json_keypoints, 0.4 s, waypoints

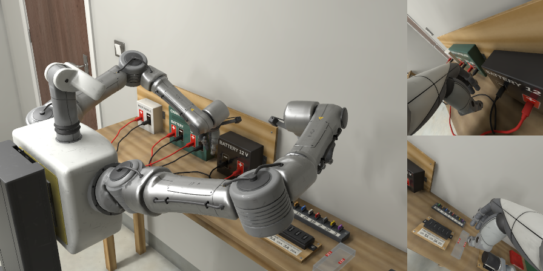R 545 -447 1199, 0 0 -100, 100 0 0, 25, tips 15 30 134, 26 71 135, 7 71 135, -11 44 71. L 666 73 1013, 4 -1 -100, -43 -90 -1, 25, tips 15 -30 134, 25 -71 135, 7 -71 135, -11 -44 71. Base. Camera -428 -1021 1859, 62 64 -45, 72 -69 1
{"right": {"points": [545.4, -447.4, 1318.8, 523.0, -447.1, 1198.8, 568.0, -447.1, 1198.8], "thumb": [15.2, 30.0, 133.9], "index": [25.6, 71.0, 135.2], "middle": [6.7, 71.4, 135.2], "ring": [-10.7, 43.6, 71.1]}, "left": {"points": [660.5, 74.2, 1133.3, 656.2, 52.8, 1013.1, 675.6, 93.7, 1013.7], "thumb": [15.1, -29.7, 134.4], "index": [25.5, -71.3, 135.5], "middle": [6.5, -71.2, 135.4], "ring": [-10.7, -43.8, 71.2]}, "base": [0.0, 0.0, 0.000]}

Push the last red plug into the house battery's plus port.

{"right": {"points": [545.4, -447.3, 1318.6, 522.7, -447.4, 1198.6, 568.6, -447.4, 1198.7], "thumb": [15.1, 29.3, 133.6], "index": [26.1, 71.0, 135.8], "middle": [6.9, 71.8, 135.4], "ring": [-10.7, 43.6, 71.2]}, "left": {"points": [631.9, 134.8, 1167.3, 619.2, 116.3, 1047.2, 650.4, 150.7, 1047.6], "thumb": [15.2, -28.6, 134.5], "index": [25.3, -71.8, 135.5], "middle": [6.5, -71.4, 135.5], "ring": [-10.7, -43.8, 71.3]}, "base": [-0.1, 0.0, 0.001]}
